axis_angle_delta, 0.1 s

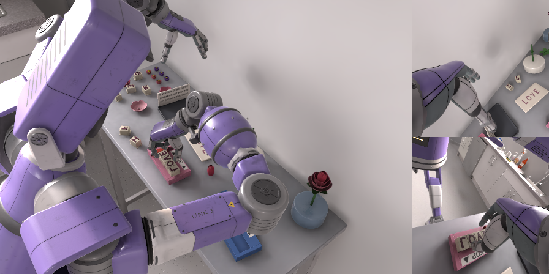R 363 78 943, 0 -1 -100, -66 75 0, 24, tips 15 20 124, 15 74 126, 6 44 74, -10 40 66. L 523 220 1133, 0 0 -100, -93 36 0, 96, tips 15 12 123, 21 -106 124, 4 -106 125, -13 -107 122. Base. Camera 48 -531 1718, 42 56 -72, 81 -59 1

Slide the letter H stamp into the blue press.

right position: -0.7 5.4 0.0; rotation: 0.00 -0.05 -1.00 10.1; gripper: 2.4; thumb: 0.0 0.0 0.0; index: 0.0 -0.1 0.0; middle: 0.0 0.0 -0.1; ring: 0.0 0.0 -0.1
left position: 0.0 0.0 0.0
